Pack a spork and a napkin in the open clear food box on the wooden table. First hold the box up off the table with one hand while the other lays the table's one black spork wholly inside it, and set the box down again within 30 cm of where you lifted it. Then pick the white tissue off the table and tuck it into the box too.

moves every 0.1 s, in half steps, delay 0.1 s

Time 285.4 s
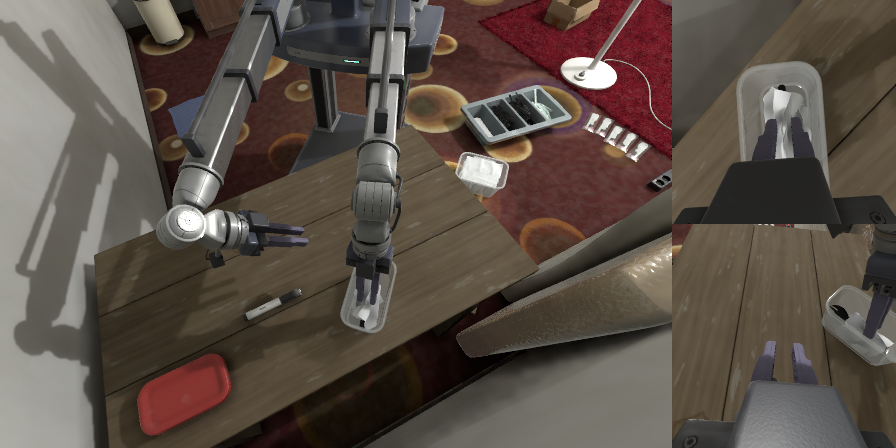C560 R472650328568568526538498407018e432607336 L504666297495593462404507529015e511607345

R499436502e494450498 L499434502e501450507
R499438502e494450498 L499436502e501450507
R499442502e498450499 L500440500e502450501
R499452502e504452501 L500450500e500452494
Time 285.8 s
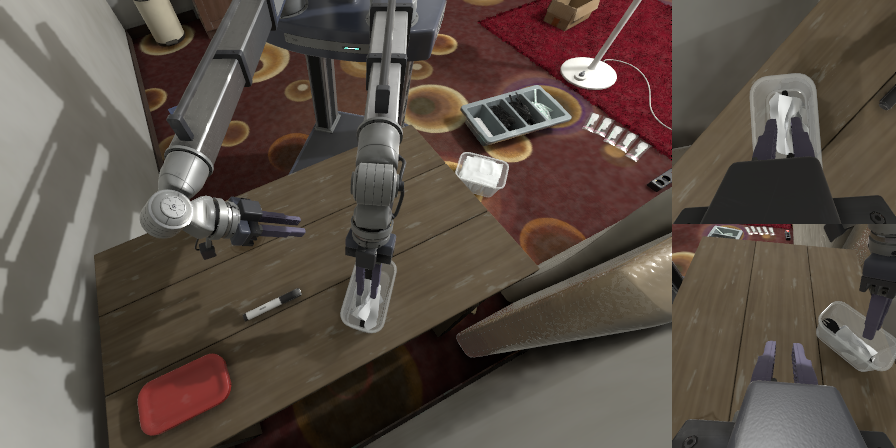C560 R472641328569567527538498407018e432600336 L504656297495592461404507529015e511600346

R499470502e504466501 L499466502e500466494
hold
hold
hold
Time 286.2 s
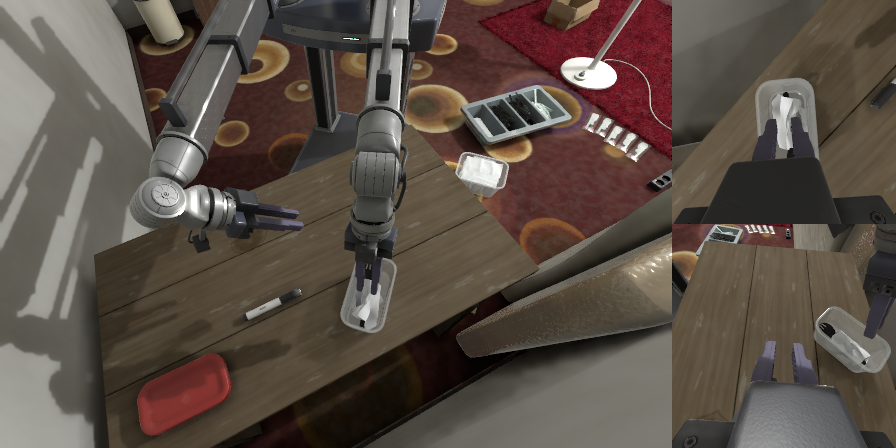C560 R472636328568569526538498407018e432593336 L504651297495593463404507529015e511593345

hold
L502496522497500501540
L506494545497500501540
L510494573496500500540
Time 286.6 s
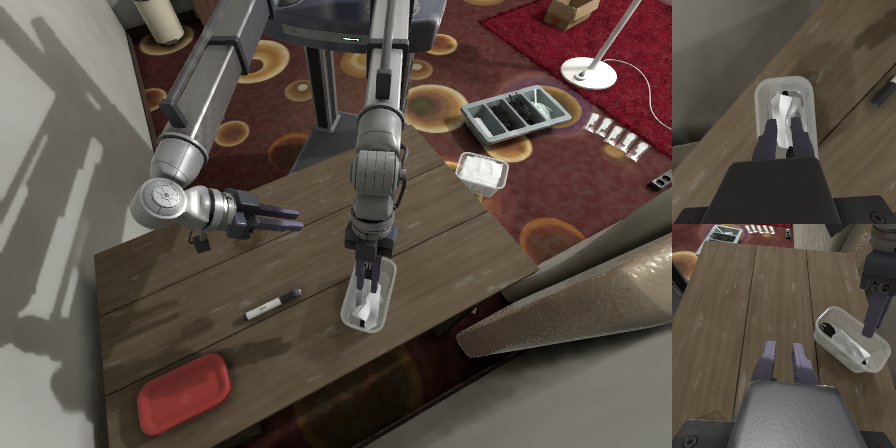C560 R472636328568568526538498407018e432593336 L505651299495592462404506529015e511593346

L512492589496500500540
L512492600496500500540
L514492600496500500540
L513494591496500500538
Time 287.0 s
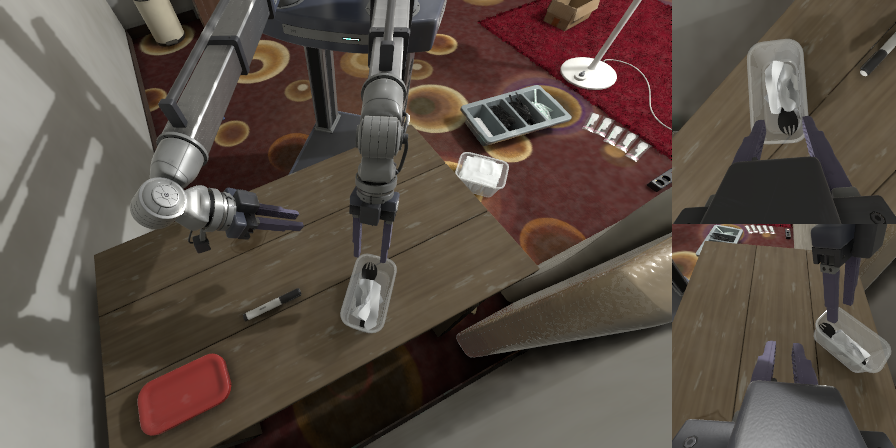C560 R472636328568568526538498407018e432593336 L507650318494591459404507528051e514593369

L510494582496500500500
L508494566
L505496547497500501500
L502496527
